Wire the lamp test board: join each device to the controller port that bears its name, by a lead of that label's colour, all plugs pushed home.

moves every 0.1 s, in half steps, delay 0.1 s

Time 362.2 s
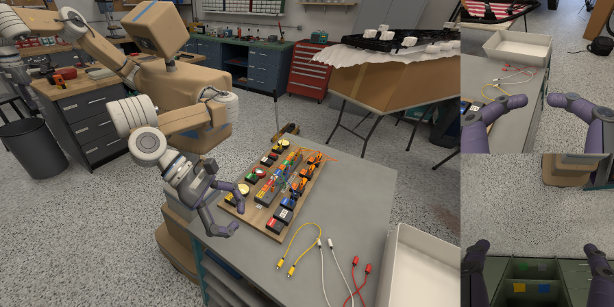C537 R323581430499600498579500438126t500426646i500574647e353519478 L506590313577557471464500407023t500520630i500481631e439576378

R502504502 L502502502
R502516502e501518492 L502514502e500514498
R502530502e503534492 L500530502e500532498
R502544504e497546494 L500544502e500546498
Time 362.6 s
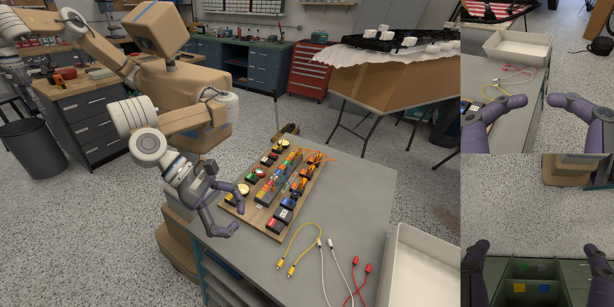C537 R323582430499600498579500438126t500426646i500574647e353521478 L506592313576557471464500407023t500520630i500481631e439577378

R502554504e488550501 L502552502e498552498
R502554504e488550499 L502552504e498552498
R502544504e497546494 L502542504e500546498
R502542504e499546492 L502542502e500544496
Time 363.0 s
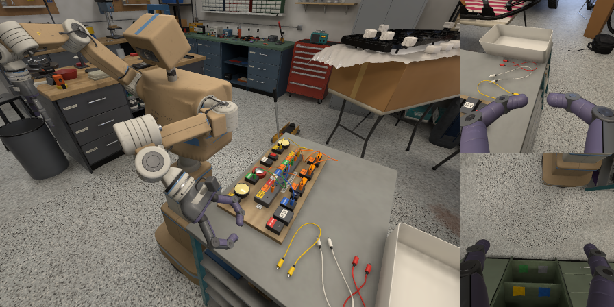C537 R323593430499600498579500438126t500426646i500574647e351530480 L505602313577557471464500407023t500520630i500481631e438588378

R504542504e499548492 L502542502e500544496
R504544502e497548492 L502542502e500546496
R502544504e499546494 L502542504e498546496
R502538504e503544492 L502538504e500542496
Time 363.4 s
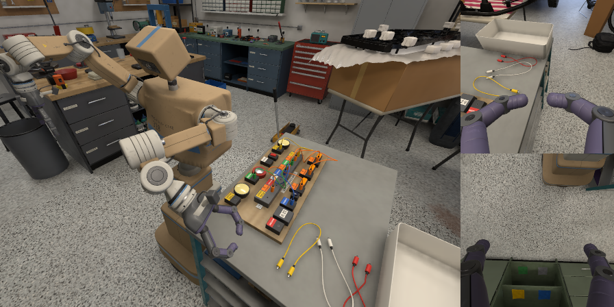C537 R323603430499600498578500438126t500426646i500574647e351539480 L505612313577557471464500407023t500520630i500481631e438597378

R502528504e511542487 L502528504e499536494
Re511526487 L502512502
hold
hold
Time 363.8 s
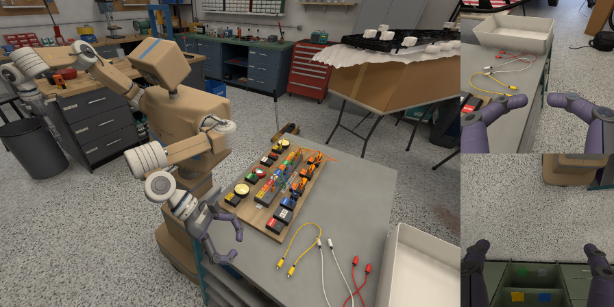C537 R323608430499600498579500438126t500426646i500574647e352546479 L505618313577557470464500407023t500520630i500481631e438604377

hold
hold
L525498511508502501500e502486496
L555496523520506502500e507472491
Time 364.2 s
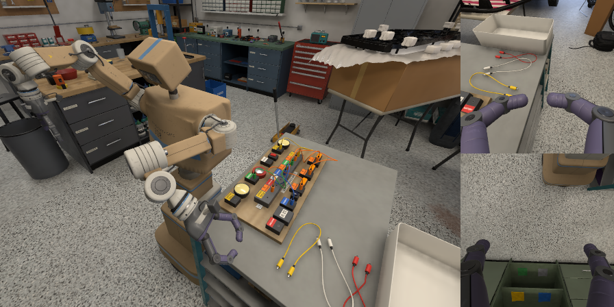C537 R323608430499600498579500438126t500426646i500574647e352546479 L505618313577557470464500407023t500520630i500481631e438604377

L582496534530510503500e514458484
L593498541539512504500e525452473
L603496544545516507500e542440461
L605496544549520509500e554436456
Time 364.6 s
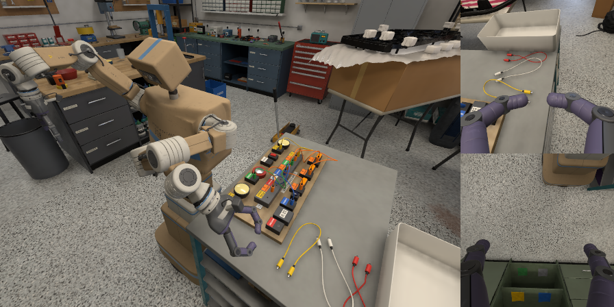C537 R323608430499600498579500438126t500426646i500574647e352546479 L522618320573565480457521412023t500520630i500481631e443594372

L605498544552522513500e570432453
L603496544552524513500e582432455
R502500504 L603496544552526517500e594438456
L603496544552528519500e603440463
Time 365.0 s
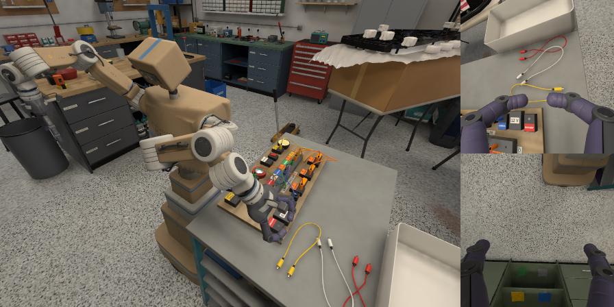C537 R323608430499600498579500438126t500426646i500574647e352546479 L541618328565576493443543430023t500520630i500481631e455582365

L607498543553532523500e620440470
L603498542549532523500e626452477
L603508544549534527500e633462486
L601520542547534527500e636476494
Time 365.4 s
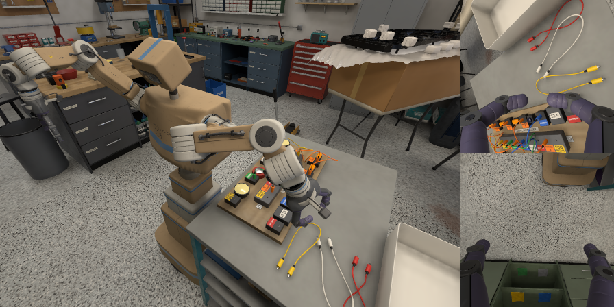C537 R323609430499600498579500438126t500426646i500574647e352546479 L562618337552585510424552462023t500520630i500481631e480570358

L592540539543534530500e637494500
L582560534539534532500e629510505
L565578528536534533500
L551592523534532535500
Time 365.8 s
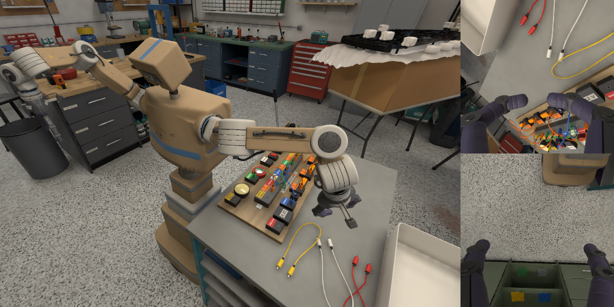C537 R323609430499600498579500438126t500426646i500574647e352547479 L581627345538589527408540498023t500520630i500481631e508568358

L538598516528528533500
L532602515525528532500
L527602513521524528500
L525596511517520524500
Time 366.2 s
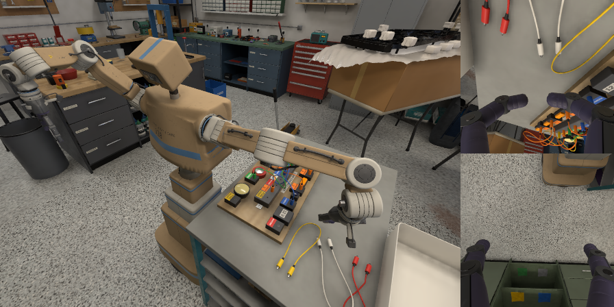C537 R323609430499600498579500438126t500426646i500574647e352546479 L590648349523588541404513525023t500520630i500481631e532579361

L519578510508512515500
L515556509
L507526505
L502508504
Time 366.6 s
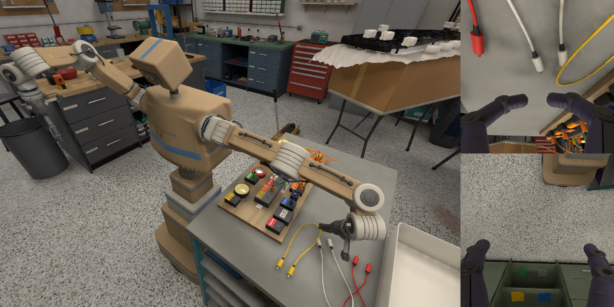C537 R323609430499600498579500438126t500426646i500574647e351547479 L594666351516587546406500534023t500520630i500481631e544594365

hold
hold
hold
hold
L496496502
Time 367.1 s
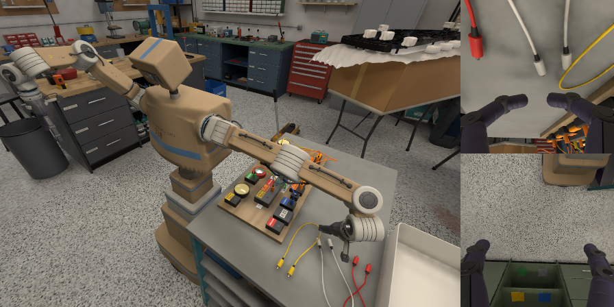C537 R323609430499600498579500438126t500426646i500574647e352546479 L595666351517587546406500534023t500520630i500481631e544595366

L494494503
hold
L498496504
hold
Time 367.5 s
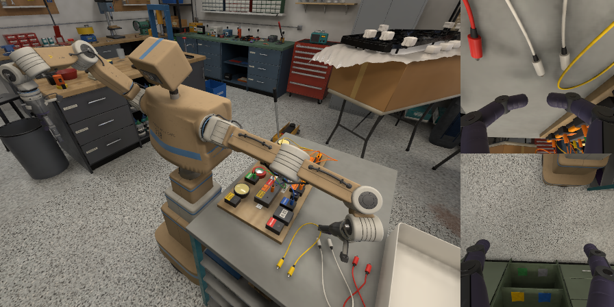C537 R323609430499600498579500438126t500426646i500574647e352546479 L594666351517587546406500534023t500520630i500481631e544594365

hold
L495514486
L491532471
L491542469
L493540475
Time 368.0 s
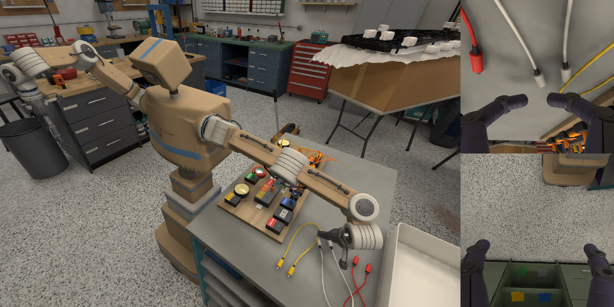C537 R323609430499600498579500438126t500426646i500574647e352546479 L593671346517587546406500534023t500520630i500481631e544598365

L495536486
L496530498
L499520510500502500500
L500510520
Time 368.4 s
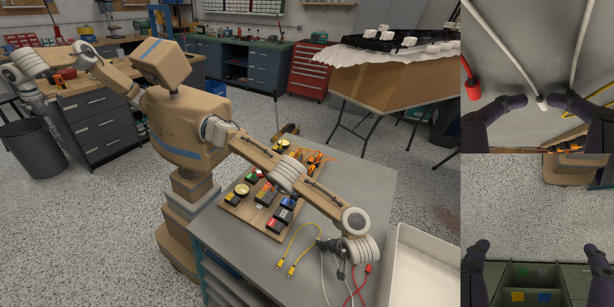C537 R323609430499600498579500438126t500426646i500574647e352546479 L592678344517587546406500534023t500520630i500481631e543604364

L503504526
L501500526498500500500
L500498520
L499498512
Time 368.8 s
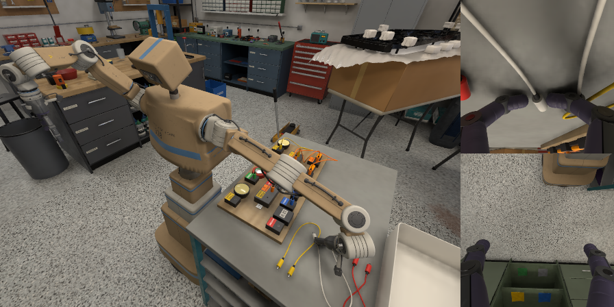C537 R323609430499600498579500438126t500426646i500574647e352546479 L593680348517587546406500535021t500519629i500482630e543603363

hold
hold
Lt500496501i500504501
hold
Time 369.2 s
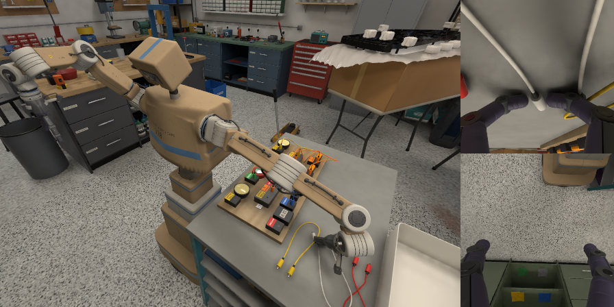C537 R323609430499600498579500438126t500426646i500574647e352546479 L593680348517587546406500535021t500519629i500482630e543602363

Lt500496501i500504501
Lt500497501i500504501
Li500504500
Lt500499498i500506497
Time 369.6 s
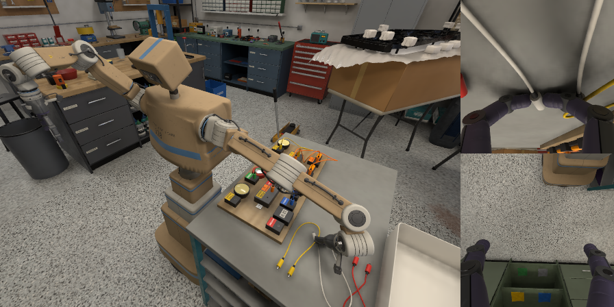C537 R323609430499600498579500438126t500426646i500574647e352546479 L593679348517587546406500535012t500514630i500486630e543602363

Lt500491493i500517489
Lt500484488i500526480
L498486502t500481487i500527479
L500468502i500527481
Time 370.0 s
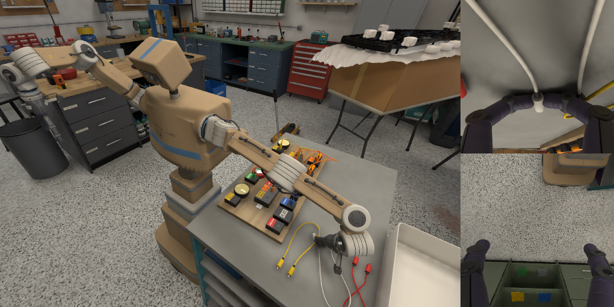C537 R323609430499600498579500438126t500426646i500574647e352546479 L593680348517587546406500535008t500514629i500489628e543602363

L498448502t500482488i500525482
L498436504t500485491i500521487
L498426504t500489493i500516490
L498418504i500516491
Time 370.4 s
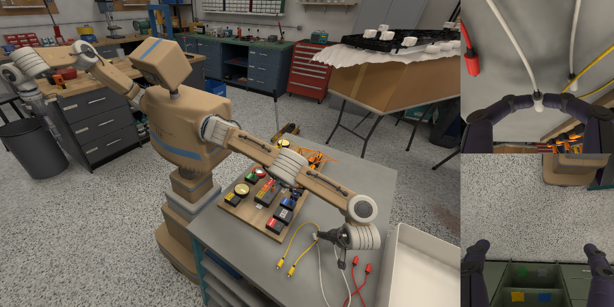C537 R323609430499600498579500438126t500426646i500574647e352546479 L593669348517587546406500535008t500513629i500489629e543597364

L498416504t500487492i500519488
L499422506t500485490i500521485
L499442506t500483489i500524483
Lt500482487i500526480
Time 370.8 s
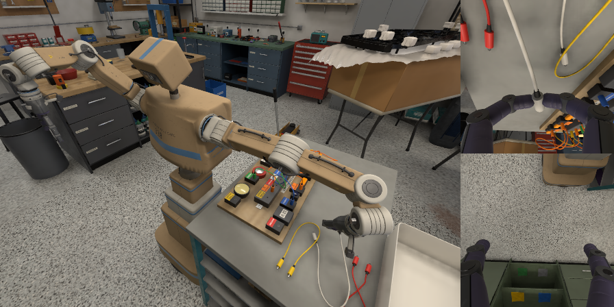C537 R323609430499600498579500438126t500426646i500574647e352546479 L593653348517588545406500535008t500513629i500489629e542587366

Lt500481486i500527479
L500498504t500484489i500524483
Lt500487492i500519488
L498496504t500491494i500514492
L498484504t500491495i500513493
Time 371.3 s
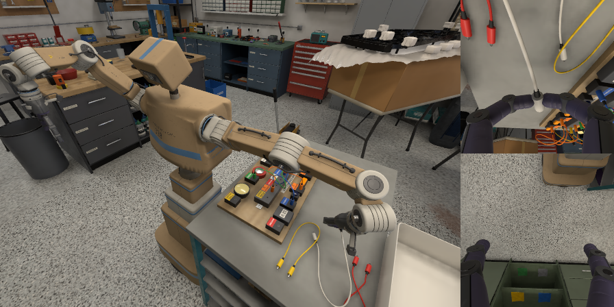C537 R323609430499600498579500438126t500426646i500574647e352546479 L593652348517587546406500534008t500513630i500489629e542585366

L498460502
L498436502
L498420504
L499422506t500490493i500515491
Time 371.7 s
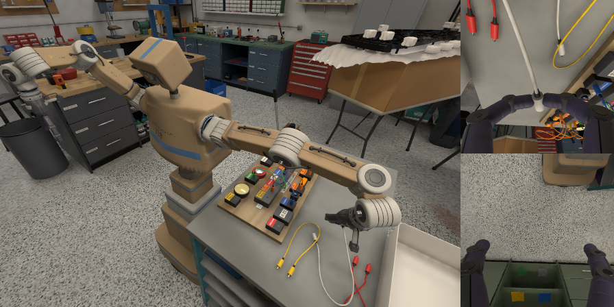C537 R323609430499600498579500438126t500426646i500574647e352546479 L593645348517587546406500534008t500514630i500489629e542582367

L498434504t500491494i500513492
L498456502t500489493i500516490e494486505
L500480504t500487492i500519488e494494499
Lt500485490i500521485
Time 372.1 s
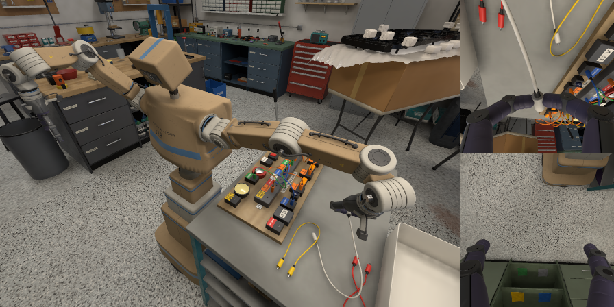C537 R323609430499600498579500438126t500426646i500574647e352547479 L593632348517587546406500534008t500514630i500489629e542576370

Lt500488492i500517489
Lt500491495i500513493
hold
R500498504 L498496504
